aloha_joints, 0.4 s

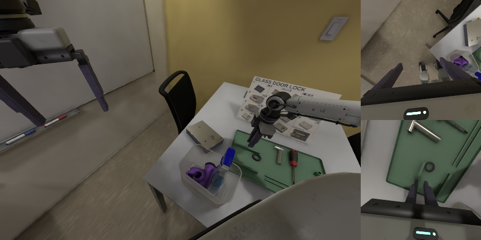R joints 59 90 -78 100 -93 71 138, 353 -517 82, 0 0 -100, -79 61 0, 19. L joints 128 25 -105 83 -57 97 -125, 465 121 407, 0 0 -100, 0 -100 0, 128. Torso joints 373. Base. Head -23 43. Camera 146 -32 597, 67 -29 -68, -39 -92 0
[2.228, 0.439, -1.829, 1.446, -0.992, 1.688, -2.177, 1.00, 1.025, 1.568, -1.364, 1.745, -1.630, 1.232, 2.414, 0.15, 0.373, 0.000, 0.000, 0.000, -0.401, 0.750]

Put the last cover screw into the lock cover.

[2.230, 0.437, -1.828, 1.441, -0.991, 1.691, -2.178, 1.00, 0.986, 1.830, -1.497, 1.768, -1.511, 1.056, 2.065, 0.15, 0.371, 0.000, 0.000, 0.000, -0.400, 0.750]
